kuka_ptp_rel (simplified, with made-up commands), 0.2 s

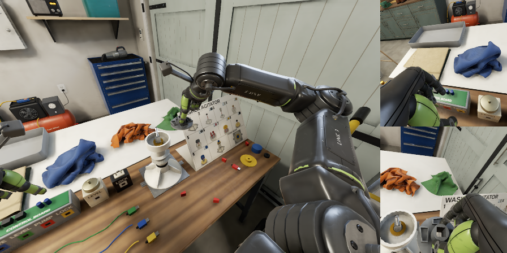R joints 115 71 -91 121 -107 87 -90, 464 -299 1127, 17 25 -95, 82 -57 0, 15, tips 15 24 124, 15 63 125, 6 45 62, -10 43 56, -22 42 51. L joints 103 44 -91 120 60 -89 117, 501 137 1063, 20 -27 -94, -82 -57 -1, 27, tips 15 -18 124, 15 -76 126, 7 -44 74, -9 -40 66, -22 -39 59. Torso joints 416. Base. Head -37 35. Camera 92 -54 1401, 65 -49 -58, -60 -80 0

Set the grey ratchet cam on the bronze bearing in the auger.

R: PTP_REL {A1 -2.54, A2 -6.15, A3 0.26, A4 -4.78, A5 -0.21, A6 -4.86, A7 -3.26}
R: GRIP(0.0)
L: PTP_REL {A1 0.03, A2 0.00, A3 0.01, A4 0.07, A5 0.01, A6 -0.05, A7 0.05}
L: GRIP(26.7)
